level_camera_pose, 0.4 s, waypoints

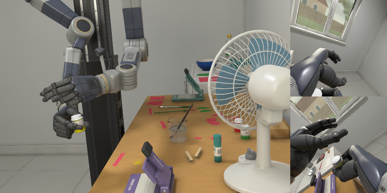R -206 304 997, 74 22 -63, -65 -1 -76, 4, tips 18 31 123, 17 53 123, 6 47 61, -11 43 56, -22 42 50. L -281 210 998, -93 37 -3, 11 35 93, 55, tips 15 -14 125, 23 -83 126, 6 -84 125, -10 -40 66, -21 -39 60. Camera 462, -2 22 97, 100 8 0
R448576499574522437435499424004t500500500i500500500m500500500r500500500l500500500 L430553499407537497511535593055t500500500i500500500m500500500r500500500l500500500

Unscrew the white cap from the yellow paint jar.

R448577498576526441441491420000t497532486i504481490m500499502l501500500 L433552499417555509537542583046t500496500i500505500m500506500
